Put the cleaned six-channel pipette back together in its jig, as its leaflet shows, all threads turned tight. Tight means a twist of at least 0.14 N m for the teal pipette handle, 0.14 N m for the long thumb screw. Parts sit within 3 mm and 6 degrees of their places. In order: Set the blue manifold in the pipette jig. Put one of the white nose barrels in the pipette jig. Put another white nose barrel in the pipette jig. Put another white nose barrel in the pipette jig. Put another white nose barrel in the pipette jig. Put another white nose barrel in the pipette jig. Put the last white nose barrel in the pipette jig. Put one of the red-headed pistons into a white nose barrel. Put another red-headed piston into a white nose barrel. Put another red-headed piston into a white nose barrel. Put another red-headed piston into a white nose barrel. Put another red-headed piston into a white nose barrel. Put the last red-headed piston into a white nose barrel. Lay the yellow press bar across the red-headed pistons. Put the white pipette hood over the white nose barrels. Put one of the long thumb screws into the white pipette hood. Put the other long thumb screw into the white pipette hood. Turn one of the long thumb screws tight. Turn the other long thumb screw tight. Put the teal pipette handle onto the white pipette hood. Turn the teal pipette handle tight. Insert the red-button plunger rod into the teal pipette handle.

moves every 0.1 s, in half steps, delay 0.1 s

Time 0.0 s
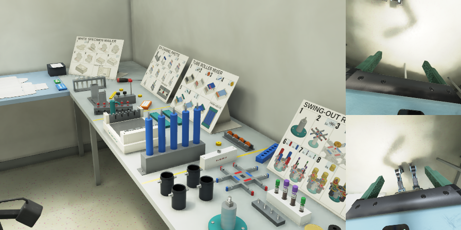C522 R436608332501600500558499419110e461581266 L397622398500600500442500582110e329596419

hold
R500496500 L500496500
R498488501e505506509 L500488500e507504504
R498478499e509504516 L499478498e512502507
R499470498e506494515 L499470498e512494505
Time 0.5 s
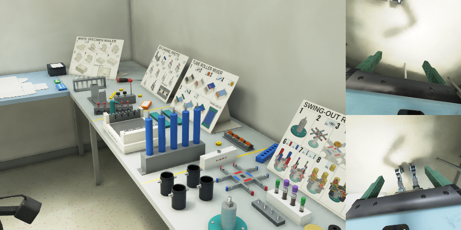C522 R436605332501600500558500419110e462582267 L397619398500600500442500582110e330596420

R499460498e501484512 L498460501e511482501
R500452500e495474512 L498450501e508470498
R498450501e491464505 L500448500e505462494
R500460500e492464500 L500460500502500499500e501462496
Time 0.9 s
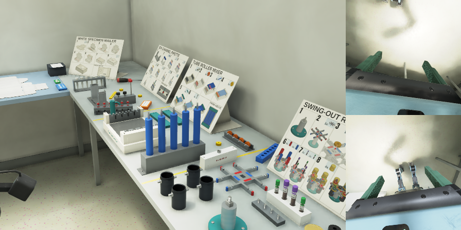C522 R436594332501600500558500419110e461576269 L397608397500600500442500582110e332590419

R500462500e493464498 L500464500e497464497
R500464500e495462497 L500464500e497464497
R500458500e493458496 L500458500e498458494
R500460500501500498500e493460496 L500458500e498458494
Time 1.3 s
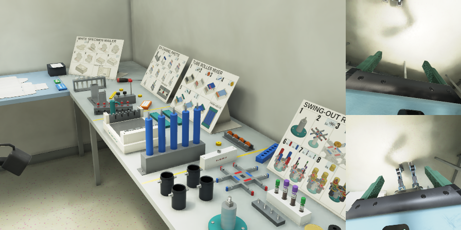C522 R436586332501600500558500419110e460568269 L397600398500600501442499582110e332582418

R500462500e495462497 L499462498e497462497
R500460500500500500500e495460497 L500460500e497460497
R500456500e493456496 L500456500e496456495
R500456500e493456496 L500456500e496458495
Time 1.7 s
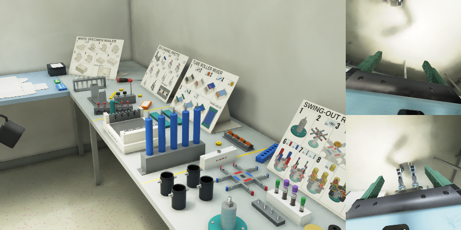C522 R436576332501600500558499419110e458558268 L397591397500600501442499582110e332572417

R499456498e493456496 L500456500499500498500e496458495
R499456498e493458496 L500456500e496458495
R500460500e493460498 L500458500e498460494
R498462501e493460498 L500462500e498460494
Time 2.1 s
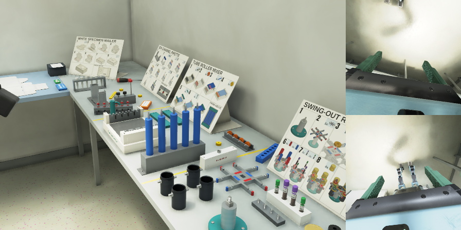C522 R435567331501600500558500419110e456549268 L397581397501600501442500582110e331563416

R498460501e493458496 L500460500e498458494
R500456500e491456496 L500456500e498456492
R500456500e489456497 L500458500e498456492
R502464501e490460495 L500464500e498460492
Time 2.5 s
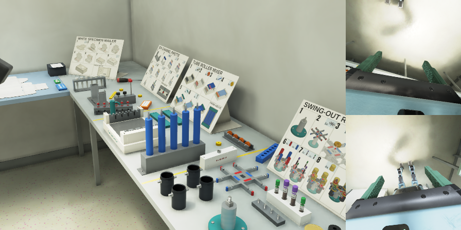C522 R435557331501600500558500419110e454539267 L397572397501600501442500582110e330554415

R502472501e492464494 L501472502e495462491
R502484501e494474493 L502484501501500502500e496470493
R503496503e497488497 L502496501499500502500
R505504503499500502500 L502504501
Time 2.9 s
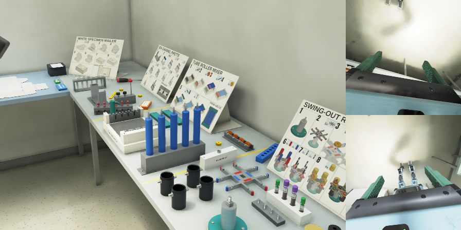C522 R436554332501600500558500419110e453534266 L397568397500600500442500582110e330548413

L501500502
hold
hold
hold
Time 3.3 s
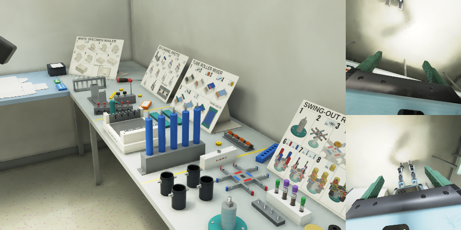C522 R436554332500600500558500419110e453534266 L397568398500600500442500582110e330548413

hold
B501502499
B503504497
B505506496
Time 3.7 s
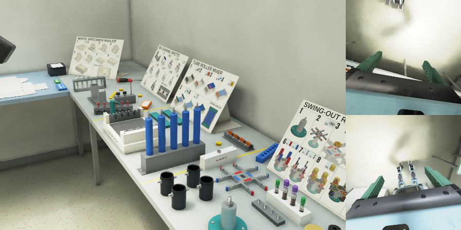C522 R436554332500600500558500419110e453534267 L398568398500600500443500582110e330548414

B506508495
B507510494
B508511493
B510513491
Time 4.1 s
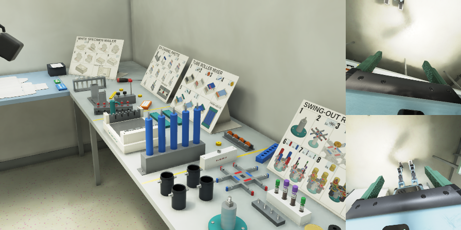C522 R437554336500600500557500418110e453534270 L400568402500600500444500583110e333548420

R500500500 B511515490
B513517489
B514519488
B515520487
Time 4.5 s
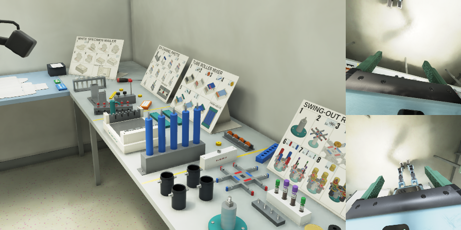C522 R440554342500600500554500416110e453534275 L404568410500600500447500585110e338548429

B516522486
B518524484
B519525483
B520526482
